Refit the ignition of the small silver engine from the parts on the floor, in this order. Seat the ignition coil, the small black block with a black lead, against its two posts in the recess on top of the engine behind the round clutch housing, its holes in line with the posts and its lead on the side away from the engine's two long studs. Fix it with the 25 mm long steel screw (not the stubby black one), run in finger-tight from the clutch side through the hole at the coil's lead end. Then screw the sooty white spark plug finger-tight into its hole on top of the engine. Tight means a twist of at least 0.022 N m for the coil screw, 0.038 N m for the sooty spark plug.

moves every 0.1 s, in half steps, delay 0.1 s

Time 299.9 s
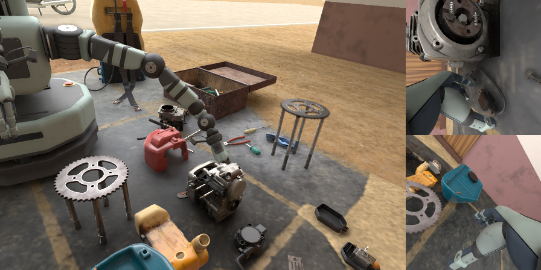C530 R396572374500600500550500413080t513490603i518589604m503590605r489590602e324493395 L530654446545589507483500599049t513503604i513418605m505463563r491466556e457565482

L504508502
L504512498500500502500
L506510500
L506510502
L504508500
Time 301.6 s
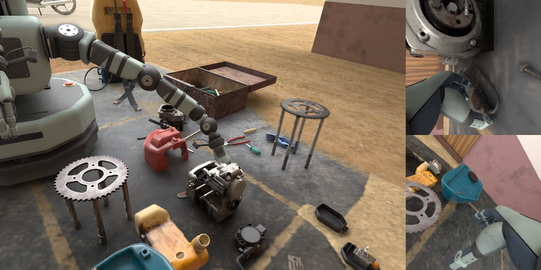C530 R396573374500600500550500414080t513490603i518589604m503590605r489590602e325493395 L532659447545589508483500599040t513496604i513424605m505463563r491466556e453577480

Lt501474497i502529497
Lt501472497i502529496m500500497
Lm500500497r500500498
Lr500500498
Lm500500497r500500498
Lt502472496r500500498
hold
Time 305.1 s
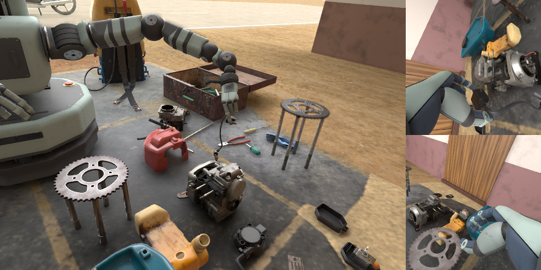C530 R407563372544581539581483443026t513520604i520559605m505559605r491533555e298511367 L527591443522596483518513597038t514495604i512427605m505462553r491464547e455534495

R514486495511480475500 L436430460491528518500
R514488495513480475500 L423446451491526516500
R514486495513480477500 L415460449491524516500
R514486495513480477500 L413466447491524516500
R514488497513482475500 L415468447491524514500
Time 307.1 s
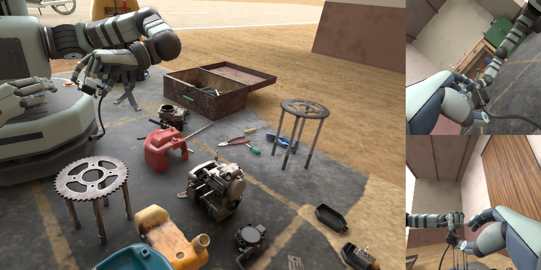C530 R422550369541518590573435480029t513518605i520560605m505560605r491534556e323559363 L436552386445578470565562543038t511494604i518427606m505462553r491464547e455528479

L457484474496512508500
L479490487
L492496496
hold
hold
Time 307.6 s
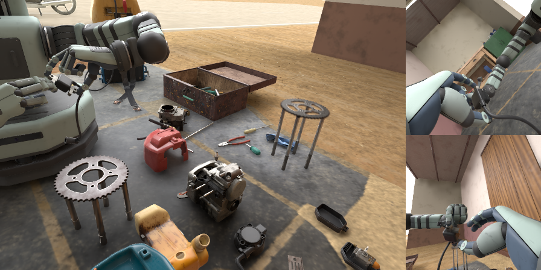C530 R422550369541518590573435479029t513518605i520560605m505560605r491534556e323559363 L428549381439574472565567536038t511494604i518427606m505462553r491464547e455531471

L500498502
hold
R498498502 L500498502
R498496502
L500498502
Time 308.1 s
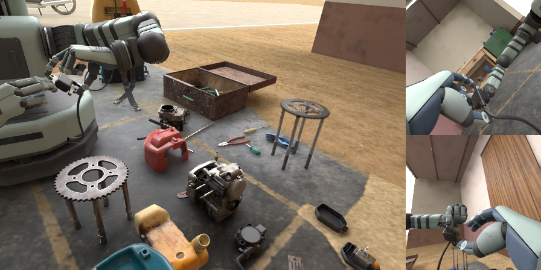C530 R422550369541518590573435479029t513518605i520560605m505560605r491534556e323559363 L428549381439574472565567536038t511494604i518427606m505462553r491464547e455531471

hold
hold
hold
hold
hold
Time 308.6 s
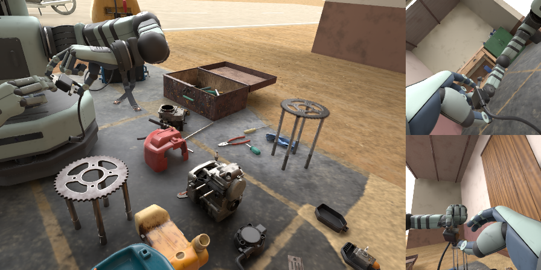C530 R422549369541518590573435479029t513518605i520560605m505560605r491534556e323559363 L428549382439574472565567536038t511494604i518427606m505462553r491464547e455531471

hold
hold
hold
hold
hold
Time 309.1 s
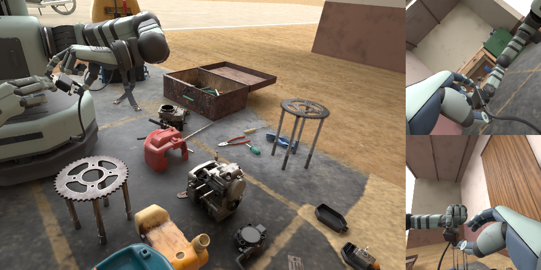C530 R422549369541518590573435479029t513518605i520560605m505560605r491534556e323559363 L428549382439574472565567536038t511494604i518427606m505462553r491464547e455531471

R500500504502496496500
R501500510506492492500
R505502514511488491500
R507502516513486487500
R509502519513484485500
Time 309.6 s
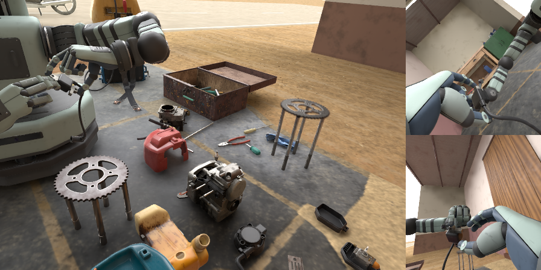C530 R423550372534509594570431481029t513518605i520560605m505560605r491534556e330565368 L428550382439574472565567537038t511494604i518427606m505462553r491464547e455531471

R507502518513486487500
R505502514509488490500
R501502510506492494500
hold
hold
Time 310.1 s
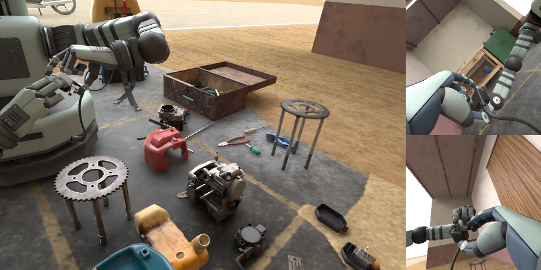C530 R425551375525499597566427482029t513518605i520560605m505560605r491534556e339569376 L428550382439574472565567536038t511494604i518427606m505462553r491464547e455531471

R498496502500500498500
hold
hold
R498498500
R500498500
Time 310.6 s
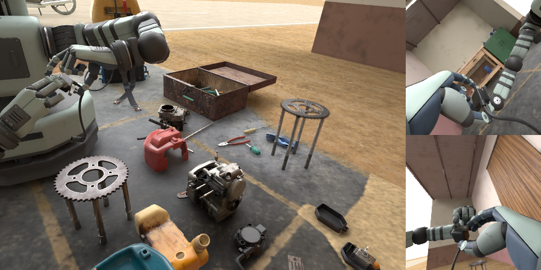C530 R425550375525499597566427482029t513518605i520560605m505560605r491534556e340569376 L428549382439574472565567536038t511494604i518427606m505462553r491464547e455531471

R504496502498500500500
R504496506498502500500
R504496508498502498500
R503498510
R501496514
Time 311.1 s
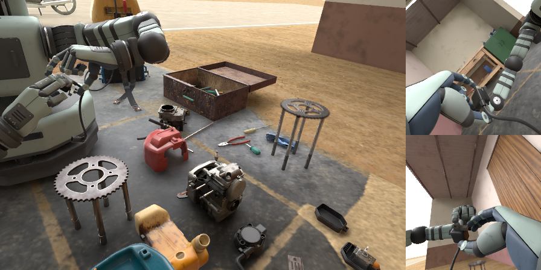C530 R426550376526500597565426482029t513518605i520560605m505560605r491534556e341568377 L428550382439574472565567537038t511494604i518427606m505462553r491464547e455531471

R499498514
R499500514
R499500512
hold
R498498504
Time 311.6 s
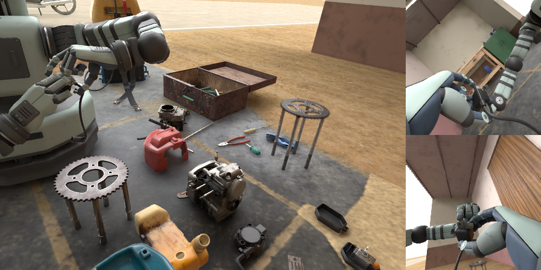C530 R427550379526500597565426482029t513518605i520560605m505560605r491534556e339569376 L428550382439574472565567536038t511494604i518427606m505462553r491464547e455531471

hold
hold
Rt500505500i500497500m500497500
Rt500506500i500495500m500495500
Rt500506500
Rt500505500i500495500m500495500
